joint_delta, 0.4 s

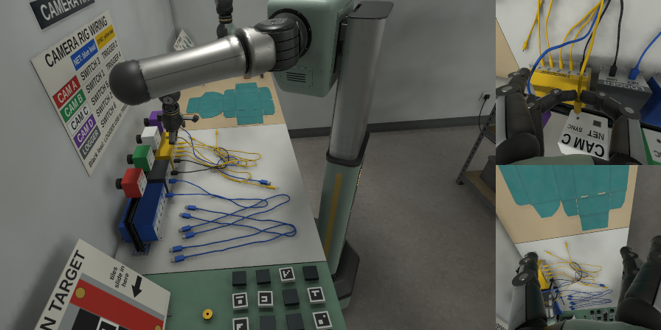R joints 124 45 -124 107 -75 20 -57, 516 -277 337, 0 1 -100, -91 -42 0, 126, tips 0 -76 145, 23 102 129, 0 74 147, -23 102 129. L joints 85 51 -105 114 -57 -18 83, 518 194 160, 26 -17 -95, -41 87 -27, 2, tips 0 11 128, 23 -78 145, 0 -9 130, -23 -78 145. Torso joints 812. Base. Camera -209 936 791, 38 -69 -62, -90 -44 -5

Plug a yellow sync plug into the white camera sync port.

Rt500500500i500500500m500500500r500500500 L499500502493501504502499t500496498i500500500m500507496r500500500 B500500500
